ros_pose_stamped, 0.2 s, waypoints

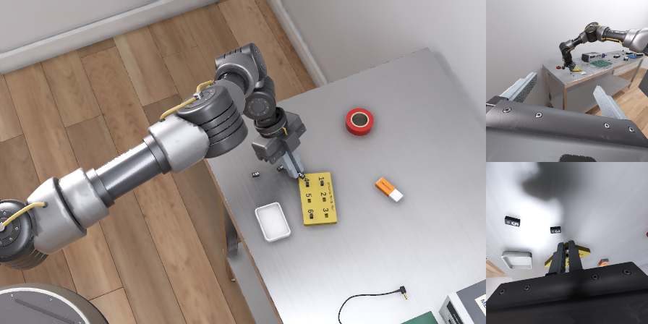R 525 -597 22, -16 -47 -87, 95 -32 0, 8. L 432 106 301, 20 -98 -7, -96 -18 -22, 110. Camera -301 -853 1550, 45 21 -87, 38 -93 -3
right_pose: {position: {x: 0.5250, y: -0.5966, z: 0.0222}, orientation: {x: 0.785, y: 0.564, z: -0.210, w: 0.149}}
right_gripper: {position: 0.0077}
left_pose: {position: {x: 0.4323, y: 0.1057, z: 0.3011}, orientation: {x: 0.513, y: -0.521, z: 0.574, w: 0.369}}
left_gripper: {position: 0.1100}

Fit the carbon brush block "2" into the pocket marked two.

right_pose: {position: {x: 0.5250, y: -0.5966, z: 0.0250}, orientation: {x: 0.785, y: 0.564, z: -0.209, w: 0.148}}
right_gripper: {position: 0.0000}
left_pose: {position: {x: 0.4323, y: 0.1053, z: 0.3012}, orientation: {x: 0.513, y: -0.521, z: 0.574, w: 0.369}}
